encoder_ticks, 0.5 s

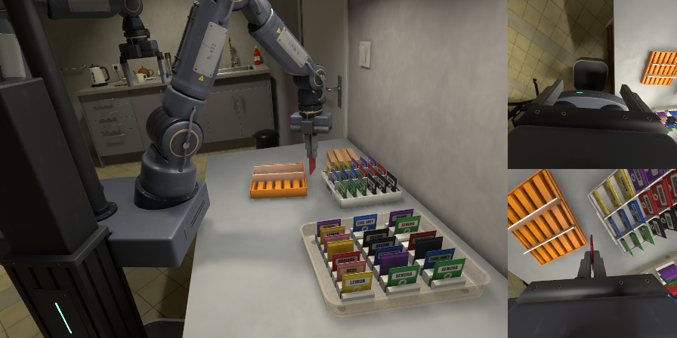R joints 48 12 -8 107 -13 45 -30, 256 -528 144, 0 0 -100, -31 -95 0, 5. L joints -42 23 1 83 -15 88 46, 378 -1 381, 0 0 -100, 0 -100 0, 110. Torso joints 565. Base. Camera -605 -508 500, 89 17 -41, 13 -99 -11
2595,2183,1955,3270,1895,2558,1712,5,1570,2314,2064,2996,1877,3044,2570,110,565,0,0,2048

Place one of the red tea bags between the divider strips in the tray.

2523,2244,2049,3225,1818,2586,1700,6,1570,2313,2064,2997,1877,3044,2571,110,565,0,0,2048
